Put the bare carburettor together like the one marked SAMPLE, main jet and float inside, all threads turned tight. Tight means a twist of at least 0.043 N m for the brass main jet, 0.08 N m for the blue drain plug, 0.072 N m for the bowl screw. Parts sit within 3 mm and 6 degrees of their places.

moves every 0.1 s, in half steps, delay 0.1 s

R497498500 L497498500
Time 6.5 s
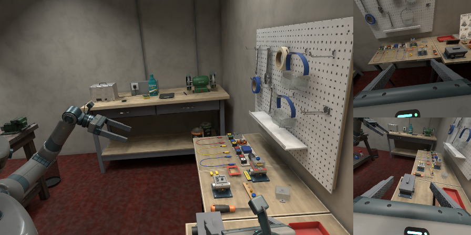C518 R529616369488545588599504511128e505644256 L435607506589546506506500400128e317637509

R499496499 L497496500
R499492499e500492500 L497492500e501494501
R499484499e500484500 L499484499e501488501
R497474500e500474500 L499476499e500478500
R497466500e500466500 L499468499e500470500
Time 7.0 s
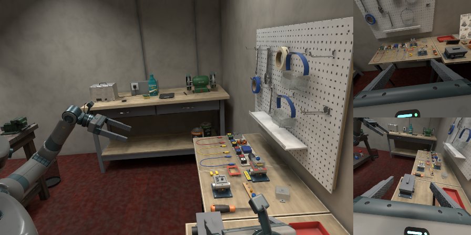C518 R529615369488545588599505511128e505643256 L435606506589546506506500400128e317636510

R497458500e500460500 L497460500e500462500
R499452499e500452500 L497452500e500456500
R499444499e500444500 L497444500e503448500
R497438497e501438499 L497436497e504442501
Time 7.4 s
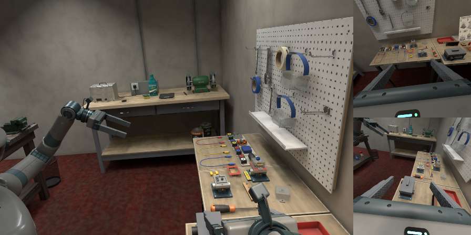C518 R529609369488545588599505511128e505637256 L435600506589546506506500400128e317630509

R496434499e504436501 L497434497e506440503
R497438500e504440501 L497438500e506446503
R497442500e503444503 L497444500e504450501
R497444500e500446500 L497444500e503448500
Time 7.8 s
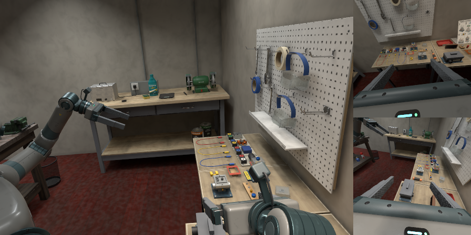C518 R529598369488546588599504511128e506624256 L435588506589546506507500400128e318618510

R496444499e500444500 L499444499e500446500
R496444499e500444500 L497444497e500446500
R499444499e500444500 L496444499e500448500
R499442499e500442500 L497444500e500446500
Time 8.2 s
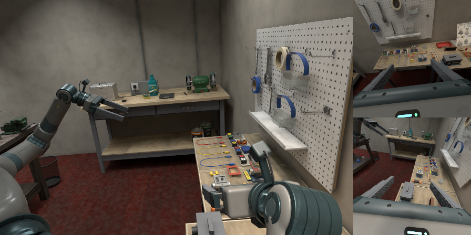C518 R528590369488545588599504511128e506617256 L435580506589546506506500400128e318611510

R499440499e500440500 L497442500e503444500
R497440500e500440500 L497440500e503444500
R497438500e501440501 L497438500e503442500
R497438500e501438501 L497438500e501442501
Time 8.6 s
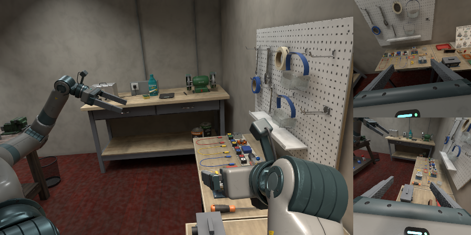C518 R529579369488545588599505511128e506605256 L435569506589546506506500400128e318599510

R496442499e500442500 L499442499e500444500
R496442499e500440500 L497442497e500444500
R496444499e500442500 L497444497e500446500
R499444499e500444500 L496444499e500448500
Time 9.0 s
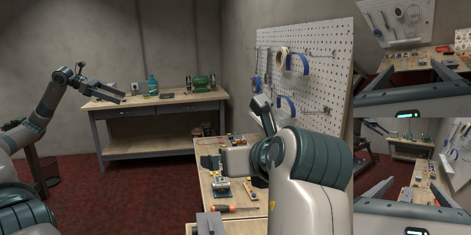C518 R529570369488545588599505511128e506598256 L435561506589546506506500400128e318591510

R499442499e500442500 L497444500e501446501
R499444499e500444500 L497444500e500448500
R497442500e500440500 L497442500e501446501
R497440500e501440501 L497440500e503444500
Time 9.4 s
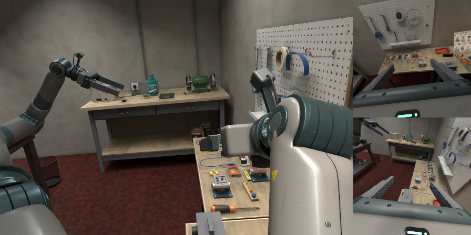C518 R529560369488545588599505511128e505586256 L435550506589546506506500400128e318580510

R496438499e501438501 L496440499e503444500
R496438499e501440501 L499440499e503442500
R496440499e500440500 L497442497e500444500
R497440500e500438500 L499438499e501442501
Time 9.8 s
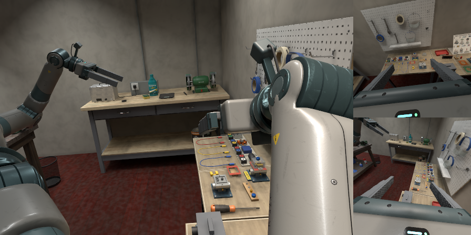C518 R529551369488545588599505511128e506579256 L435542506589546506506500400128e318572510

R499440499e500438500 L496440499e500444500
R499440499e500438500 L497440500e501442501
R497440497e500440500 L497442500e501444501
R496440499e501440501 L497442500e503444500
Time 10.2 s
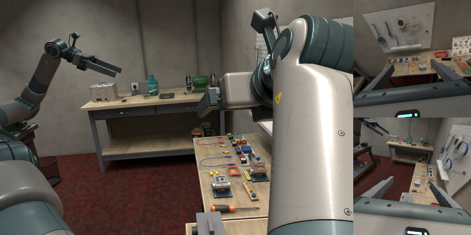C518 R529540369488545588599505511128e505567256 L435531506589546506506500400128e318560510

R496442499e501442501 L496442499e501446501
R497446500e501444501 L496444499e503448500
R497444500e500444500 L496444499e501448501
R497444500e500442500 L497444500e503448500
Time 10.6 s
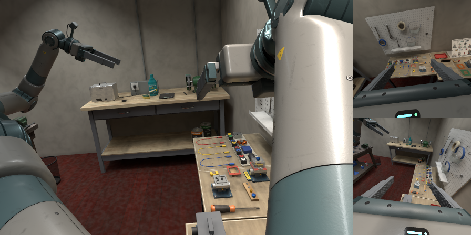C518 R529531369488546588599505511128e506557256 L435521506589546506506500400128e318551510

R496444499e500442500 L499446499e500446500
R496448499e499446499 L496448499e499450499
R497454497e497452500 L496456499e496452499
R499462499e499460499 L496462499e497462497
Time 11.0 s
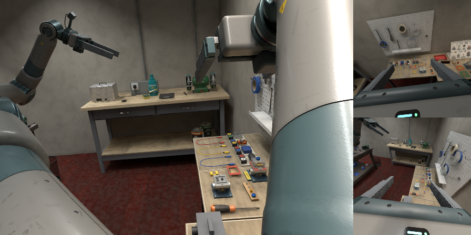C518 R529522369488545588599505511128e505549256 L435512506589546506506500400128e317542510

R497472500e500468500 L497472500e499472499
R497480500 L499480499e500482500
Le504490501
hold
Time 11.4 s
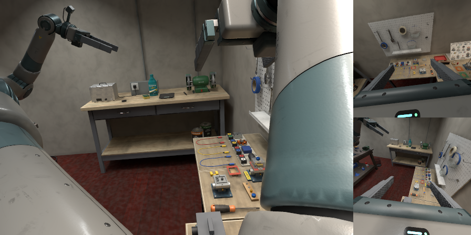C518 R529518369488545588599505511128e505545256 L435508506589546506506500400128e317538509

L496496499
hold
hold
hold
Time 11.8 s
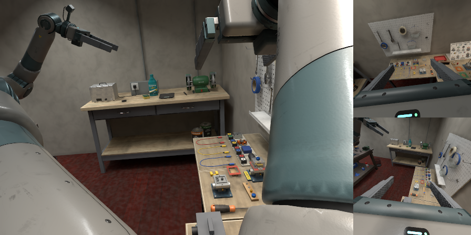C518 R529517369488545588599505511128e505545256 L435508506589546506506500400128e317538509

R496496499
B502502498
B505507494
B510513488
B515518483
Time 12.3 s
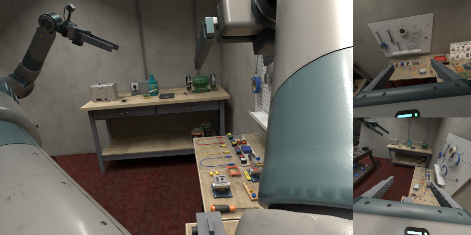C518 R529517369490545589599505509128e503545257 L437507507589546504505500400128e319538513

B520523478
B524529474
B528534469
B532537464
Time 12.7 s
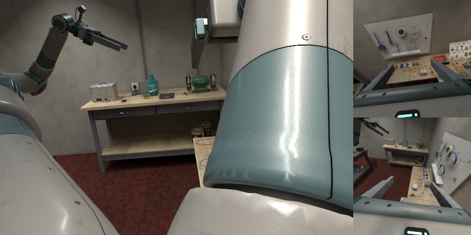C518 R527517372495545589600505503128e497544260 L445508516589546499499500400128e325538525

B536541460
B539545457
B542548454
B545551451
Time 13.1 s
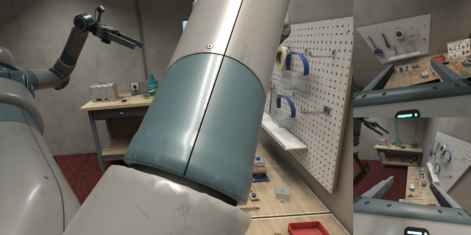C518 R526517376505545589600505492128e483545269 L461508528588546489487500401128e342538551

B548554449
B549556447
B550556445
B551557444
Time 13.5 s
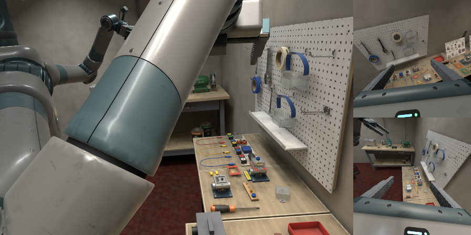C518 R525517383520545587597504475128e463545286 L486508545585546474471500404128e376538589

B552558444
B551558445
B550557445
B550555446
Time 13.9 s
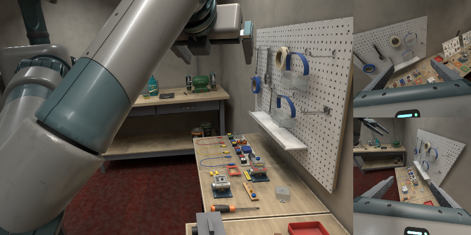C518 R525517390534545582592504460128e449545303 L512508555580546461456500410128e411538617

B549554447
B546552450
B543550452
B541547455
